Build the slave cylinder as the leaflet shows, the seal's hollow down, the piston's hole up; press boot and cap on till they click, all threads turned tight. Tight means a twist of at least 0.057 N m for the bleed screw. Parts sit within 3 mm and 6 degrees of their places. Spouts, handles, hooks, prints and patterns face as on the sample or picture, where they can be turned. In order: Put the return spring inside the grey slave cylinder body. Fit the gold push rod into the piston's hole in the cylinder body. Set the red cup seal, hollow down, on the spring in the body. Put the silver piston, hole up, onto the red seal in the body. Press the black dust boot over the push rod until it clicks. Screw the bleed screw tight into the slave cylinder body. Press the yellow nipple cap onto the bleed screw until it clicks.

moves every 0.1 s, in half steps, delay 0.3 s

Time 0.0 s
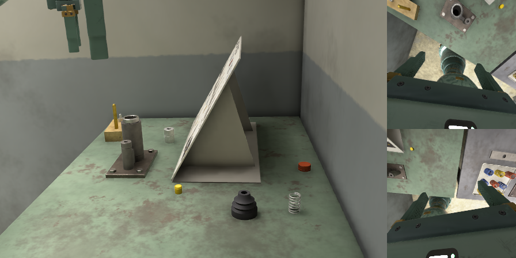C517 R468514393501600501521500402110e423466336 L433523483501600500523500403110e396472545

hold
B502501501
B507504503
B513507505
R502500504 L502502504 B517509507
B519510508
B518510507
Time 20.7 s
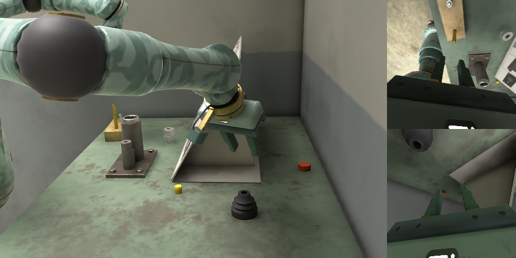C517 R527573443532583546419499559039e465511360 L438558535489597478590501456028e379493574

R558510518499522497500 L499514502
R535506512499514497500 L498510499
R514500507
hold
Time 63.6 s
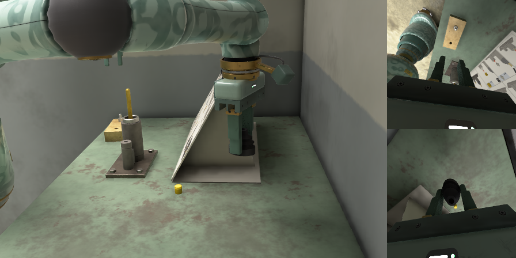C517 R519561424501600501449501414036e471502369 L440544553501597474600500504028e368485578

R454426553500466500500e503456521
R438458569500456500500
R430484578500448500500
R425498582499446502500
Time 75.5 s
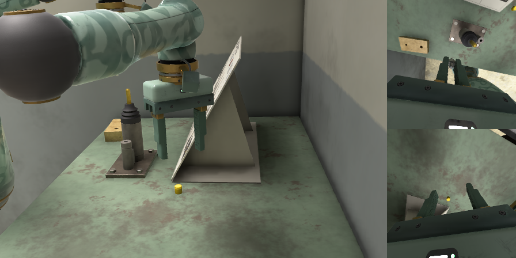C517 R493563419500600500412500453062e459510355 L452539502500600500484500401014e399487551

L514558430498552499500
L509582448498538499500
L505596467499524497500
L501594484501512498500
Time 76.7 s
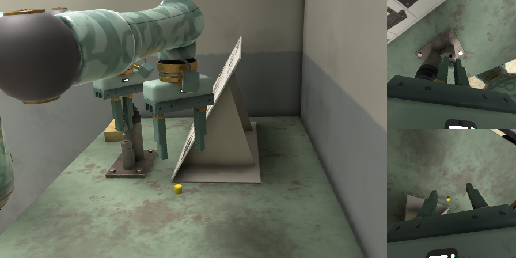C517 R493563419500600500412500453062e459510355 L458569476500600500425500434014e412513531

L499510504e498516503
L501514503
L499516502
L499514502
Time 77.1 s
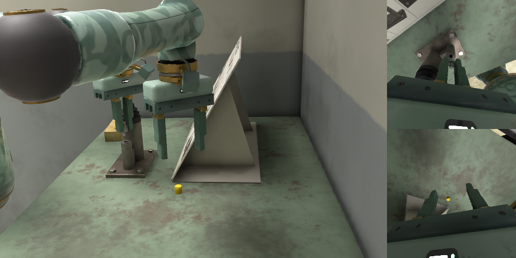C517 R493563419500600500412500453062e459510355 L458570476500600500425500434014e412513531

L498512499
L498510499
L500508500501506498500
L499504502501540498500
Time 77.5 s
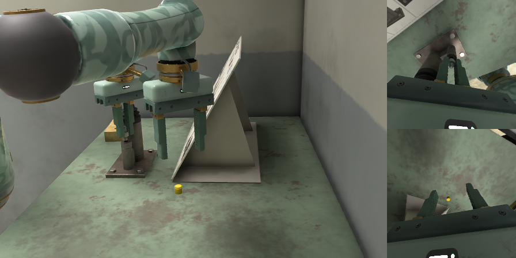C517 R493563419500600500412500453062e459510355 L458573477500600500425500434014e411516532

L498500499500578500500
L498500499500604500500
L500500500500616500500
L497498501500622500500
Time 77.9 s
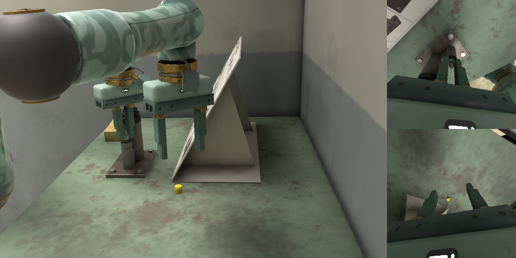C517 R493563419500600500412500453062e459510355 L458575476500600500414500450014e411518531

L497498501500622500500
L499500502498622499500
L500500500500616500500e492536490
L500498500501580498500
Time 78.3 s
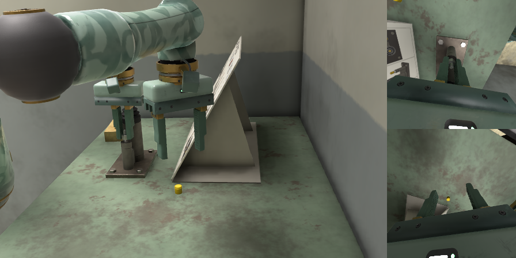C517 R493563419500600500412500453062e459510355 L458574476500600500405500532014e411524531

L500498500501538498500
L500500500500512500500
hold
hold
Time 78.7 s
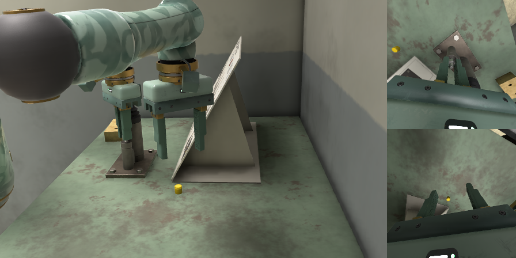C517 R493563419500600500412500453062e459510355 L458575476500600500447500585014e410531529

hold
L500498500500452500510
L499498502500402500500
L499498502500378500500
L498500499500378500500
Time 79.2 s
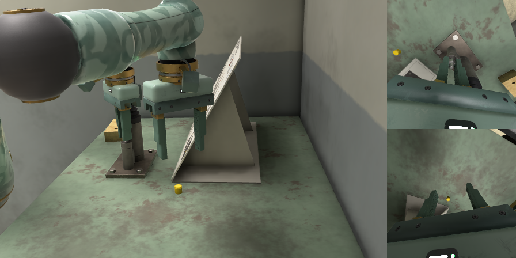C517 R493563419500600500412500453062e459510355 L458575476500600500449500586014e409531529

L500500500500376500500e504472505
L500500500500376500500
L499498502500378500500
L497498501500386500500
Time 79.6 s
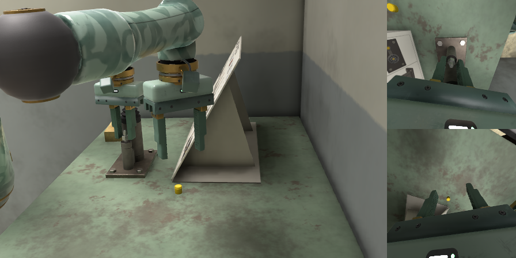C517 R493563419500600500412500453062e459510355 L458575477500600500403500525024e411525531

L500498500500420500500
L500500500499468502487
L498500499499538502500
L499500502500594500500
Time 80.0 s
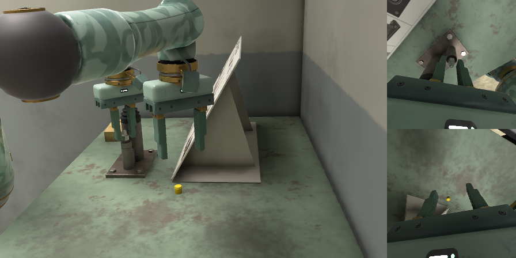C517 R493563419500600500412500453062e459510355 L458575477501600500419501441024e411518532

L497500501500618500500
L498498499500622500500
L498498499500624500500e495540494
L500498500500624500500
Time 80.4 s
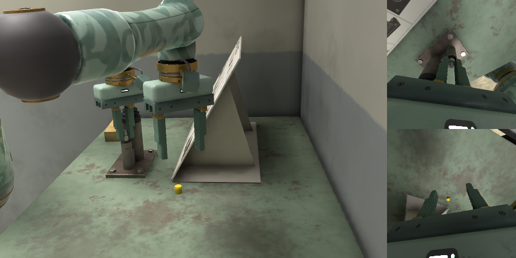C517 R493563419500600500412500453062e459510355 L458575477500600500411500455015e411519532

L500498500500624500500
L500498500498616499500
L500498500498578499500
L500498500500530500510
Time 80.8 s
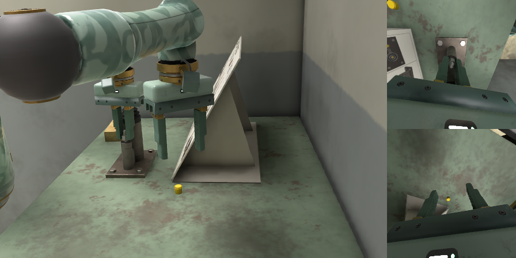C517 R493563419499600500412500453062e459510355 L458575477500600500409500542015e410527530

L500498500500464500508
L498500499500408500500e502482508
L497500501500382500500
L497500501500376500500
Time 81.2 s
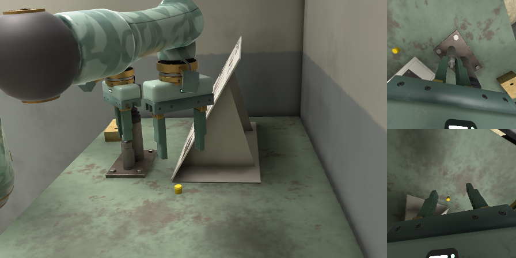C517 R493563419500600500412500453062e459510355 L458575477500600500446500584025e410530529

L500498500500376500500
L500498500500376500500
L499500502500378500500
L497500501500384500500
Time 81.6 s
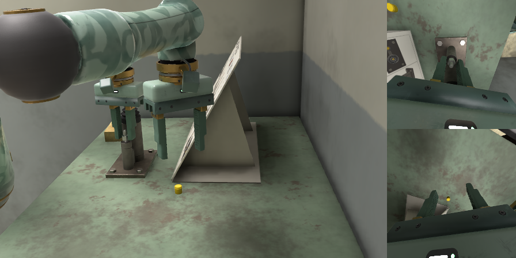C517 R493563419500600500412500453062e459510355 L458575477500600500403500525023e410525531

L500498500500420500500
L498498499500470500488
L498500499499538502500e497520501
L499500502499592502500
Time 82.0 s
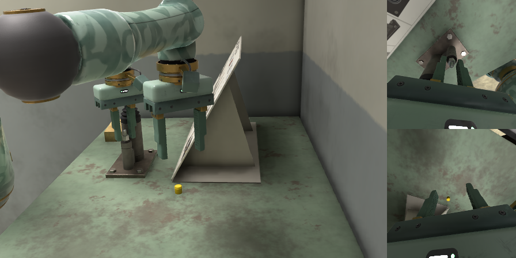C517 R493563419500600500412500453062e459510355 L458575477501600500420501441023e411517532

L497500501500618500500
L499500502498624499500
L500500500500624500500
L500500500500624500500
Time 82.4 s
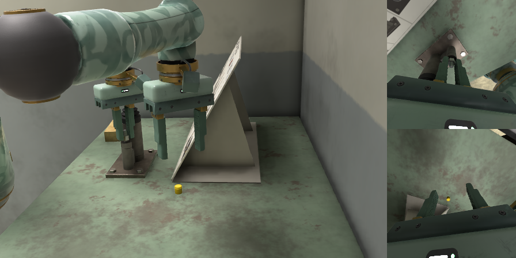C517 R493563419500600500412500453062e459510355 L458575477500600500411500455015e411519531

L500500500500624500500e494538491
L500498500498616499500
L500498500498580499500
L500498500500530500510
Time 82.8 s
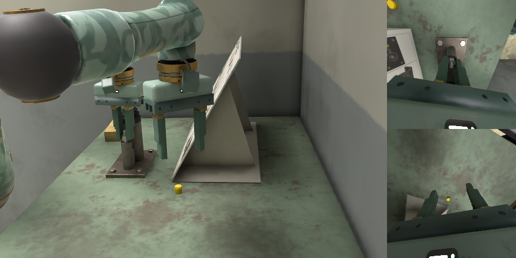C517 R493563419500600500412500453062e459510355 L458575477500600500409500542015e410526530

L500498500500462500508
L500500500500408500500
L498500499500382500500
L497498501500378500500e503472509
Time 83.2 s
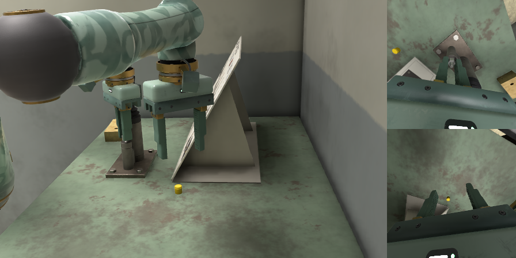C517 R493563419500600500412500453062e459510355 L458575477500600500447500585017e410531529

L497498501500378500500
L500500500500376500500
L500500500500376500500
L498498499500386500500
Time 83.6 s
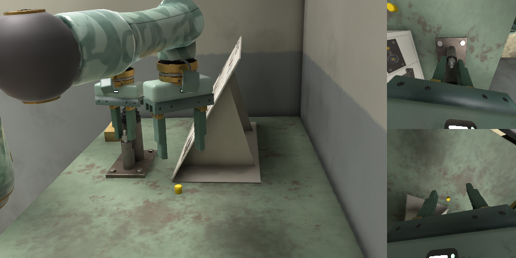C517 R493563419500600500412500453062e459510355 L458575477500600500403500525023e411525531

L497498501500428500500
L497498501500472500500
L500500500
L500500500
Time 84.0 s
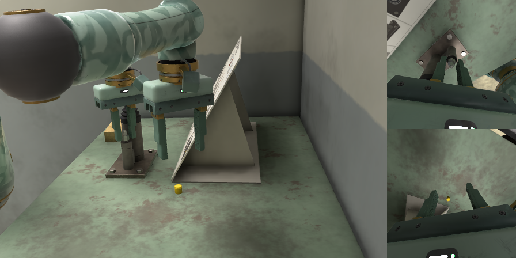C517 R493563419500600500412500453062e459510355 L458575477500600500419501441023e411518532

hold
hold
L498498499500544500487
L500498500500588500500
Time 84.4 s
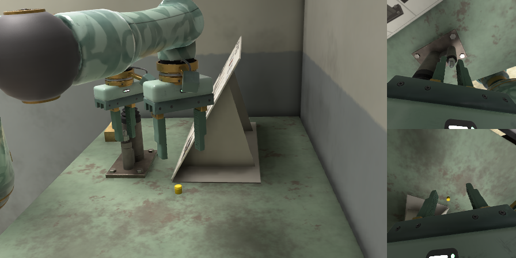C517 R493563419500600500412500453062e459510355 L458575477500600500427501431023e411517532

L500500500500612500500e495538497
L498500499500620500500
L498500499500622500500
L498500499500622500500
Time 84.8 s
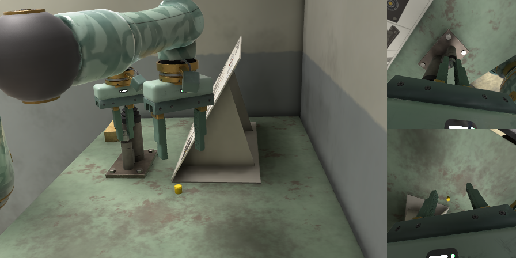C517 R493563419500600500412500453062e459510355 L458575477500600500406500466014e411519532

L498498499500624500500
L498498499500616500500e494534491
L498498499500580500500
L498498499500530500510
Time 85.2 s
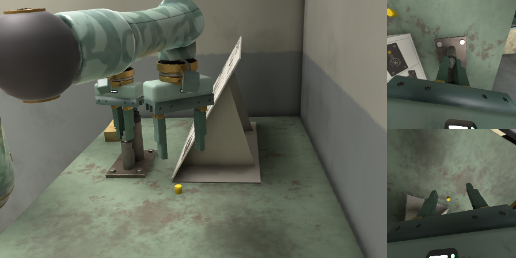C517 R493563419500600500412500453062e459510355 L458575477500600500414500552014e410526530

L498498499500464500500
L498498499500408500500
L498498499500382500500
L497500501500378500500
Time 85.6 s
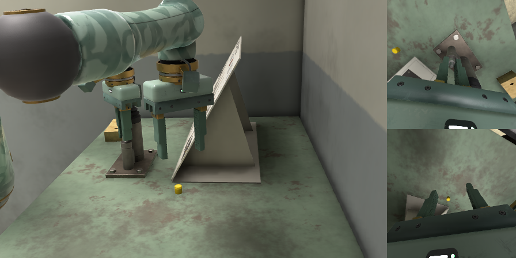C517 R493563419500600500412500453062e459510355 L458575477500600500444500583014e409531529

L497500501500378500500e503472507
L500498500500376500500
L502498501500376500500
L499500502500384500500
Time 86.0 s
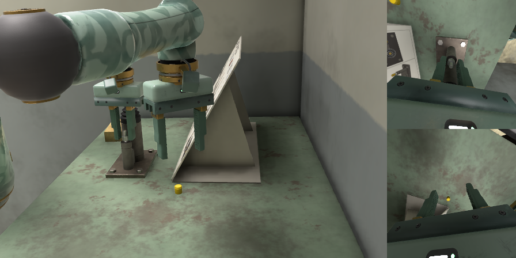C517 R493563419500600500412500453062e459510355 L458575477500600500401500514024e410525531

L499498502500420500500
L500498500500470500487
L498498499499538502500
L498498499499592502500
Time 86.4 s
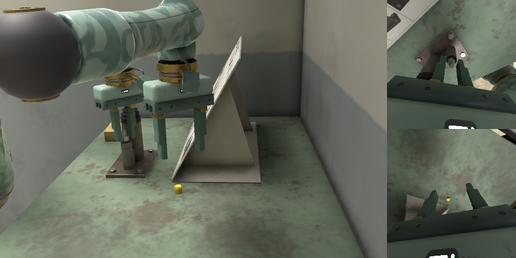C517 R493563419500600500412500453062e459510355 L458575477501600500424501435024e411518532

L500498500500618500500
L498498499498622499500
L498498499498622499500e495538497
L498498499500624500500
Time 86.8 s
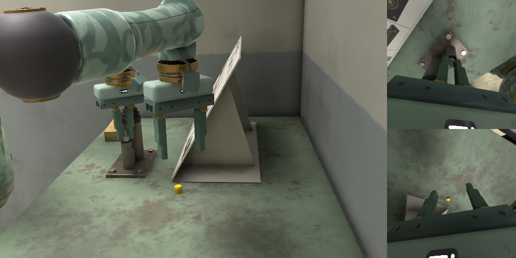C517 R493563419499600500412500453062e459510355 L458575477500600500406500466014e411519531

L498498499500624500500
L498498499498616499500
L498498499498578499500
L498498499500530500510
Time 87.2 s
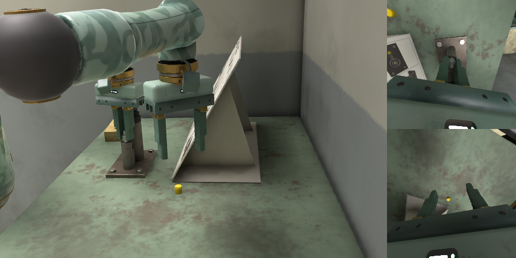C517 R493563419499600500412500453062e459510355 L458575477500600501415500552014e410527530

L498498499500464500500e500496500
L498498499500408500500
L499500502500382500500
L499500502500378500500
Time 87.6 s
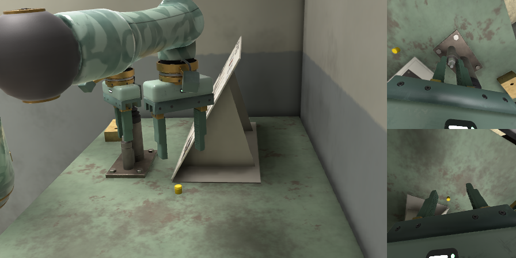C517 R493563419500600500412500453062e459510355 L458575477500600500444500583024e410530529

L499500502500376500500
L500500500500376500500
L500498500500376500500e504470505
L498498499499384502500
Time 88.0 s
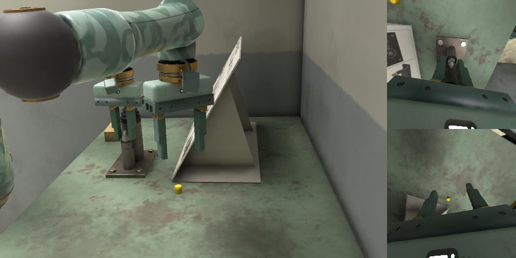C517 R493563419500600500412500453062e459509355 L458575477500600500401500514024e410525531

L499500502499422502500
L499498502500462500500
L497498501500486500500
L498498499
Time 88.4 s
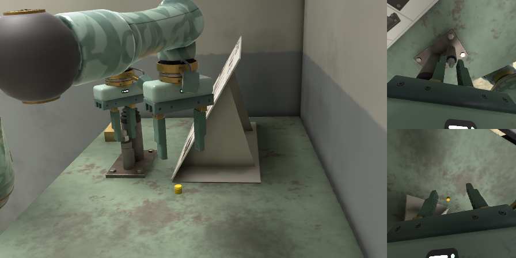C517 R493563419499600500412500453062e459510355 L458575477500600500424500435024e411518532

hold
hold
L500500500500550500487
L500500500500600500500
L500500500498622499500
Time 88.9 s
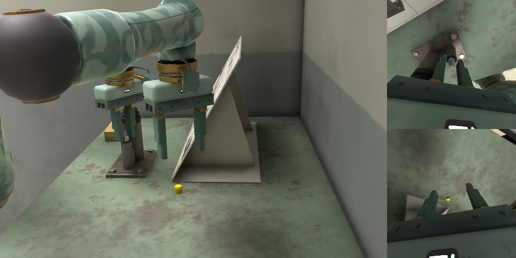C517 R493563419500600500412500453062e459510355 L458575477500600500431500427024e411517532

L498500499498624499500
L498500499500624500500
L498500499500624500500e494538491
L498498499498622499500
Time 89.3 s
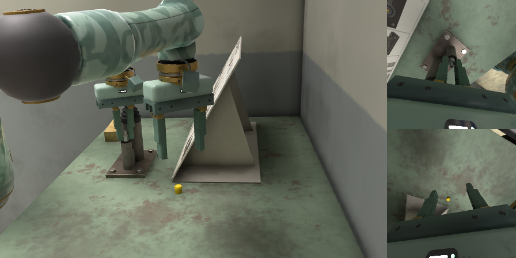C517 R493563419500600500412500453062e459510355 L458575477500600500403500476015e411521531

L498498499498616499500
L498498499498580499500
L498498499498530499510
L498498499500462500508
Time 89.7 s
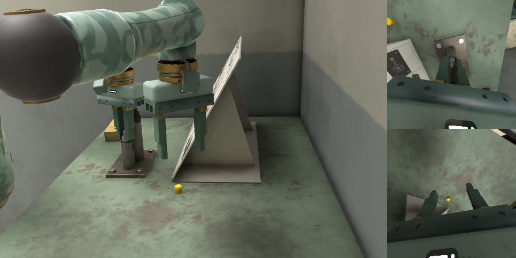C517 R493563419500600500412500453062e459510355 L458575477500600500421500561015e410529530

L498498499500408500500
L499500502500382500500e503476509
L499500502500378500500
L499500502500378500500
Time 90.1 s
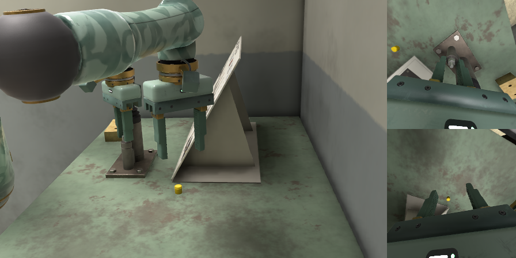C517 R493563419500600500412500453062e459510355 L458575477500600500437500578023e410530529

L500500500500378500500
L500498500500376500500
L498498499500384500500
L498498499500420500500
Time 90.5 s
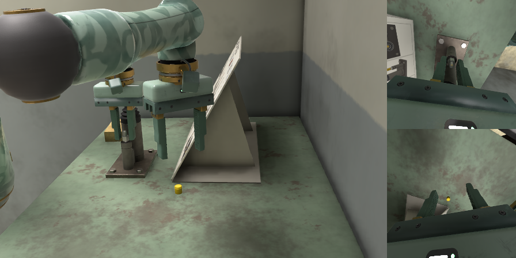C517 R493563419500600500412500453062e459510355 L458575477500600500400500502023e411524531

L497500501500470500488
L499498502499536502500
L500498500499592502500
L500498500500618500500
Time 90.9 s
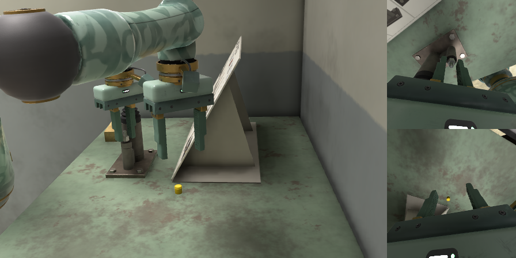C517 R493563419500600500412500453062e459510355 L458575476501600501427501432023e411517532

L498498499498624499500e495540497
L498498499498624499500
L498498499498622499500
L498498499500622500500
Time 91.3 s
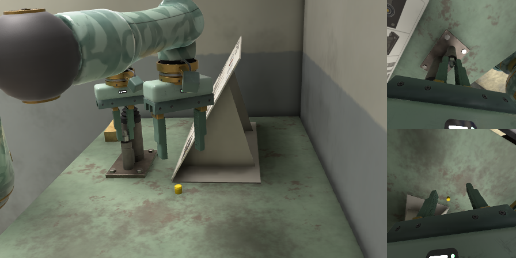C517 R493563419500600500412500453062e459510355 L458575477500600500403500476015e411521531

L498498499500616500500e493534488
L498498499498580499500
L498498499498532499510
L498498499500464500508
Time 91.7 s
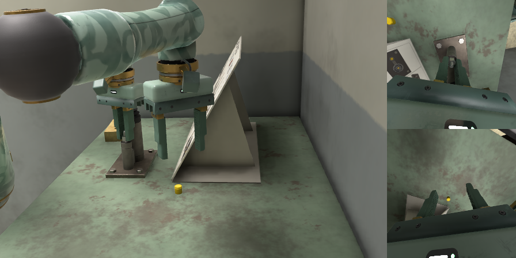C517 R493563419500600500412500453062e459510355 L458575477500600500421500561015e410528530

L498498499500408500500
L499498502500382500500
L499500502500376500500
L499500502500376500500
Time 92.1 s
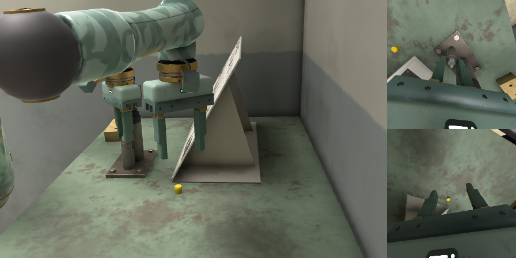C517 R493563419500600500412500453062e459510355 L458575477500600500438500578023e410531529

L498500499500376500500
L500498500500378500500e502472504
L500498500499386502500
L499500502499420502500
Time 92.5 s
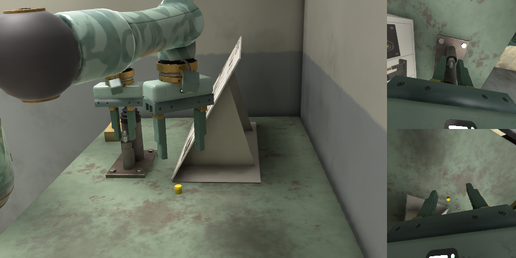C517 R493563419500600500412500453062e459510355 L458575477500600500400500502023e411523531

L497500501500460500500
hold
L498498499
L500498500500500500500
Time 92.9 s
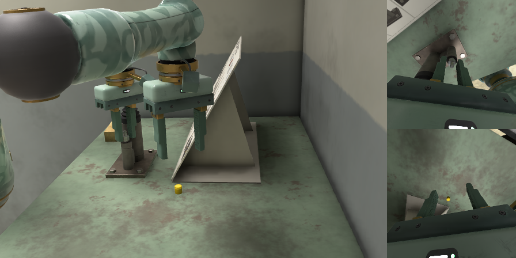C517 R493563419500600500412500453062e459510355 L458575477500600500427500432023e411518531

hold
L500498500500508500487
L500498500500550500500
L498500499498596499500
L498500499498618499500
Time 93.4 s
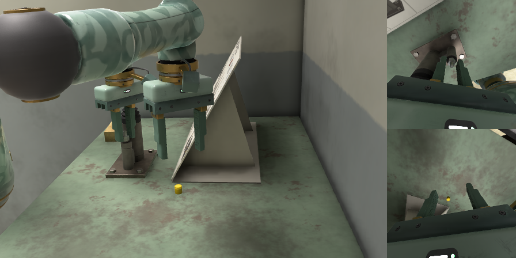C517 R493563419500600500412500453062e459510355 L458575477500600500431500427023e411517532

L498500499500622500500
L498500499500624500500
L498498499500624500500e493540493
L498498499498622499500
